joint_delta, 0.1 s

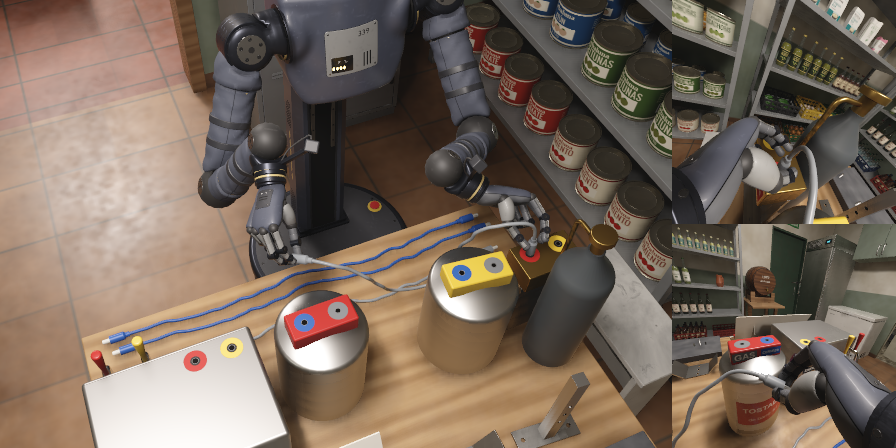R joints 21 23 -1 136 3 -96 60, 530 -290 1053, 57 21 -80, 67 -68 29, 9, tips 16 33 125, 17 58 124, 4 55 124, -10 43 55, -22 42 50. L joints 45 5 -40 94 -38 -107 131, 660 155 1043, 87 7 -48, 7 -100 -1, 23, tips 16 -28 125, 24 -66 126, 7 -66 125, -10 -40 66, -21 -39 59. Torso joints 687. Base. Camera 1265 -515 2165, -56 23 -80, 38 93 1

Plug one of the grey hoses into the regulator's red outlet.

R500500500500500500500491t503528489i504483493m502493497r500500500l500500500 L534480531481544456424499t500500500i500499500m500500500r500500500l500500500 B500500500
